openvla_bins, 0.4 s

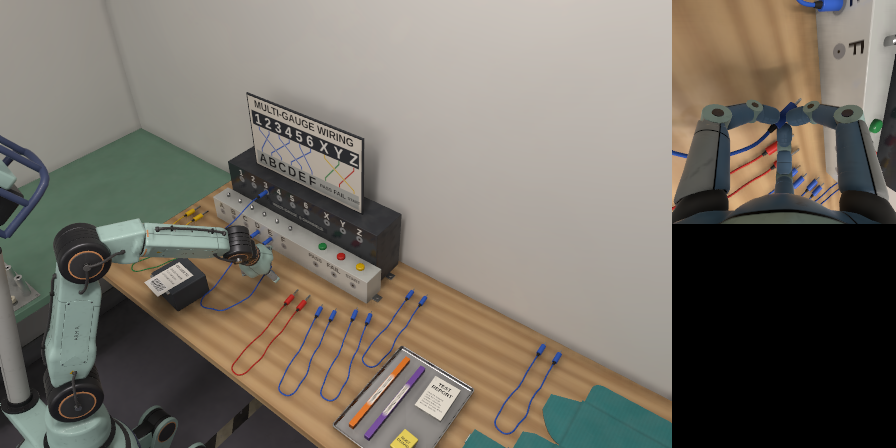R -197 133 1574, 19 33 92, 95 -31 -9, 10, tips 0 -14 132, 10 6 131, -12 7 132. Base. Camera 1186, -3 -76 -65

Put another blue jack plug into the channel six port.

136 78 96 139 147 140 0 128 130 126 127 128 128 129 127 127 128 128 128
